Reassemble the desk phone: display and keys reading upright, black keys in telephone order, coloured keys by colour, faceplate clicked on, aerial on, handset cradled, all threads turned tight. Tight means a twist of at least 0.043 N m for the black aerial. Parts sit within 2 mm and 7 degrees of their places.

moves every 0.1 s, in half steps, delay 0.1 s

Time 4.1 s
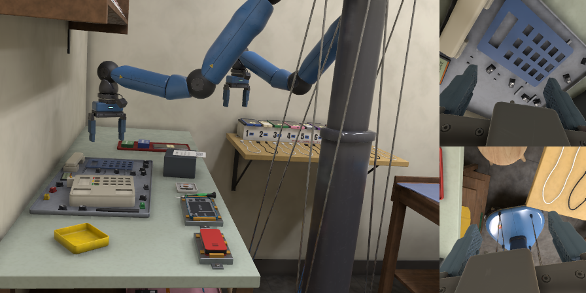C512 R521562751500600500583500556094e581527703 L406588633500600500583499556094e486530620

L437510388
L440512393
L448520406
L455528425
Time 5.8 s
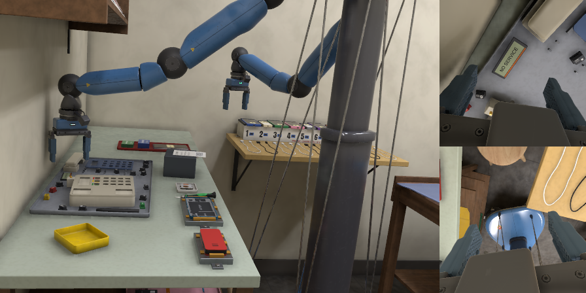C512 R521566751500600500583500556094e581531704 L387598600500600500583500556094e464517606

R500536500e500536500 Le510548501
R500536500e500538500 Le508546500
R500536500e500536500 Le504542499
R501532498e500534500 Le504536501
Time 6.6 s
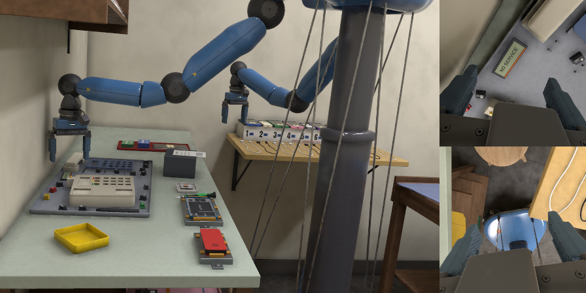C512 R521581751500600500583500556094e581546703 L387598600500600500583500556094e467535606

hold
L501500498
hold
hold
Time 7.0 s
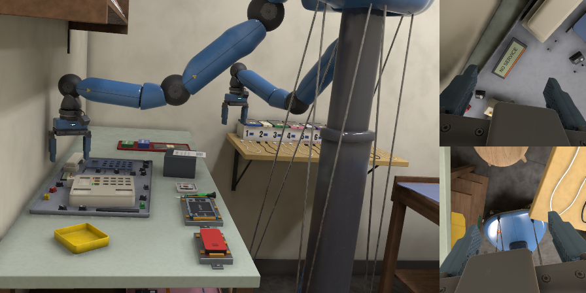C512 R521582751500600500583500556094e581547704 L387598600500600500583500556094e467536606

L500498500
L500492500500492500500
L500484500500482500500
L498490499500464500500
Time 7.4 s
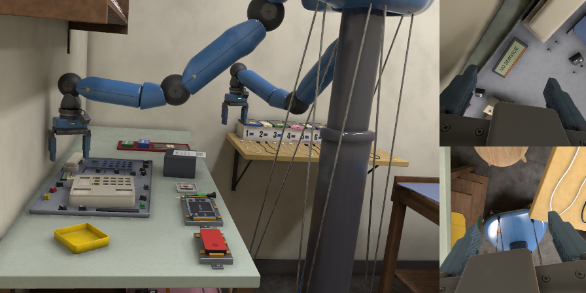C512 R521582751500600500583500556094e581547704 L387597600500600500581500558094e467536606

L496500499500446500496
L496506501500432500500
L496512501500422500494
L494514500500420500500
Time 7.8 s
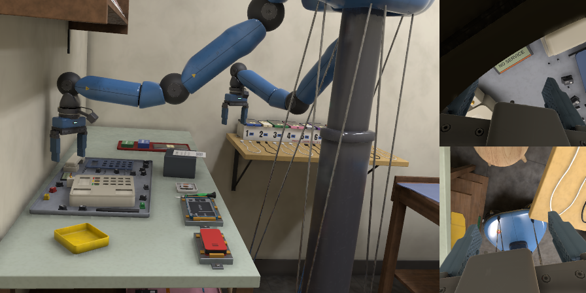C512 R521582751500600500583500556094e581547704 L387597600500600500546500589088e466535606

L494516498500422500500
L496520499500432500500
L498526499500444500500
L498528499500464500500
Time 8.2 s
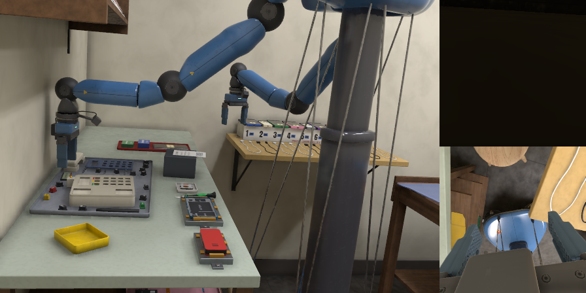C512 R521582751500600500583500556094e581547704 L385601600501600500492500600088e465533606

L498526499499482502500
L500516500499492502500
hold
hold
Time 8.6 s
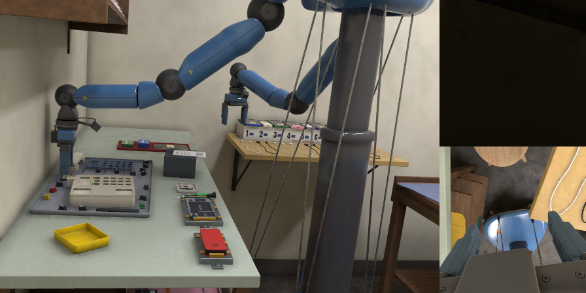C512 R521582751500600500583500556094e581547704 L385606600500600500478500598088e463532606

hold
hold
L500514500
L498526499
L498524499
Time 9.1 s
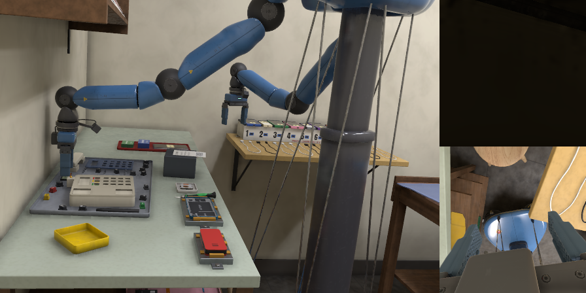C512 R521582751500600500583500556094e581547704 L385608600500600500478500598088e463532606

L500514500
L500506500
hold
hold
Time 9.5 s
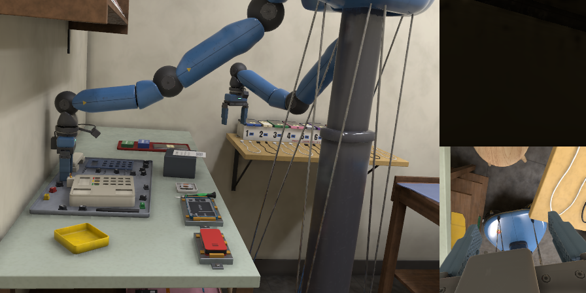C512 R521582751500600500583500556094e581547704 L385611600500600500478500598088e462530606

L500498500500500500482
hold
hold
hold
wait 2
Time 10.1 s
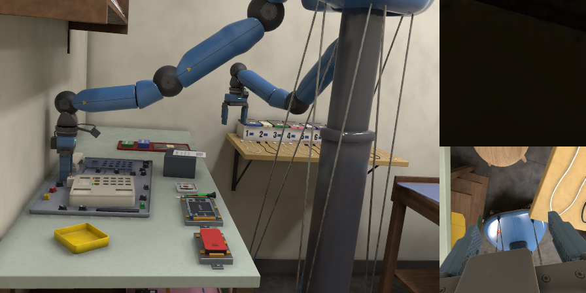C512 R521582751500600500583500556094e581547704 L385611600500600500478500598076e461530606

hold
L502500501502500501494
hold
hold
hold
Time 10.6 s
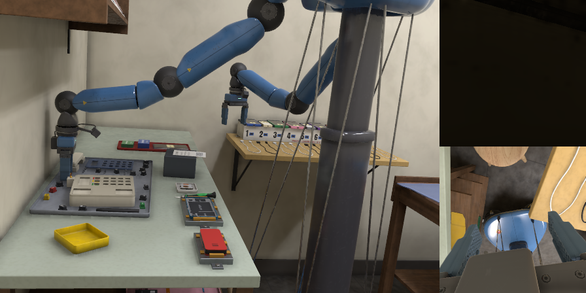C512 R521582751500600500583500556094e581547704 L385611600500600500478500598075e462530605

L500488500
L501472496
L508450486
L520436473
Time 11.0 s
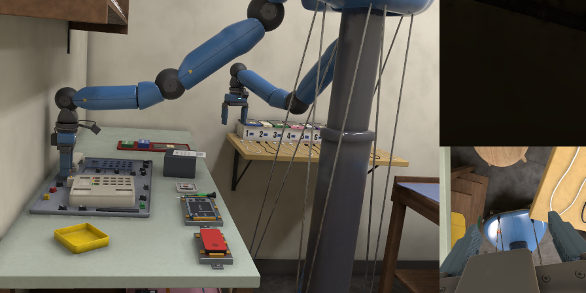C512 R521582751500600500583500556094e581547704 L385607599500600500478499598075e463531605

L541448445
L559472419
L567490407
L567498407499502498500
